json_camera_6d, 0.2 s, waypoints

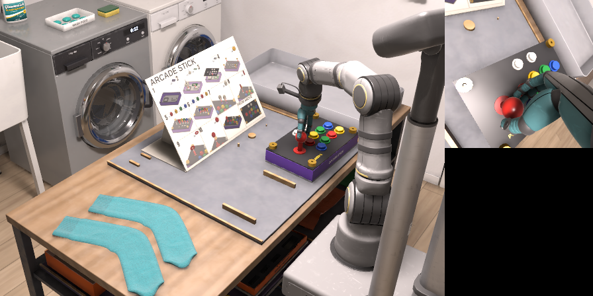R 236 -40 1697, -19 97 15, 37 -7 93, 39, tips 12 14 104, 18 65 105, 3 65 105. Base. Camera 1023, 1 -83 -55
{"arm": {"position": [0.236, -0.040, 1.697], "rotation": [-0.910, -0.233, 0.343, 0.367, -0.068, 0.928], "gripper": 0.039, "thumb": [0.012, 0.014, 0.104], "index": [0.018, 0.065, 0.105], "middle": [0.003, 0.065, 0.105]}, "base": [0.000, 0.000, 0.000]}

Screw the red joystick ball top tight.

{"arm": {"position": [0.234, -0.039, 1.697], "rotation": [-0.988, 0.076, -0.138, -0.146, -0.109, 0.983], "gripper": 0.039, "thumb": [0.012, 0.014, 0.105], "index": [0.018, 0.066, 0.105], "middle": [0.003, 0.064, 0.105]}, "base": [0.000, 0.000, 0.000]}
